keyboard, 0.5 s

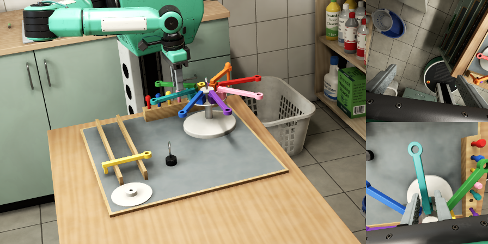R -84 759 1712, 2 100 0, -32 1 95, 27. L 372 555 1896, 0 100 0, -90 0 -44, 110. Base. Camera 1794, -4 46 89, 100 9 0

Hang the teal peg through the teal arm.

R> d18 f3 w106 e1 z3
